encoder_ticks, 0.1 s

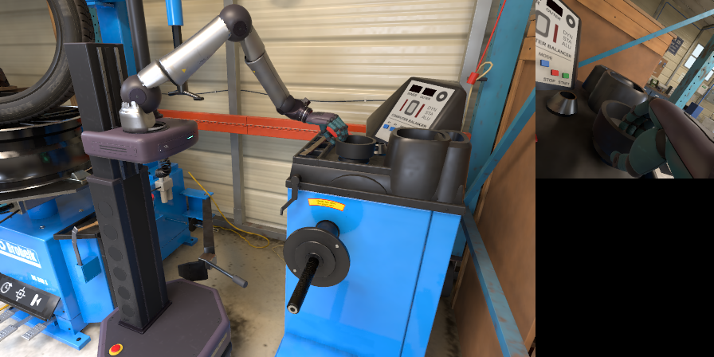R joints -31 56 25 89 61 -62 -35, 599 385 1006, 53 9 -85, 84 -18 50, 34, tips 15 22 125, 21 71 126, 4 71 126, -12 72 122, -27 75 109. Torso joints 772. Camera 786 -745 1304, -36 85 -38, 92 38 0
1696,2686,2330,3058,2742,1343,1644,34,15,22,125,21,71,126,4,71,126,-12,72,122,-27,75,109,772

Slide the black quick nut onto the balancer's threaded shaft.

1693,2702,2325,3054,2731,1339,1659,27,16,31,123,21,66,125,4,68,125,-12,70,122,-27,72,109,772
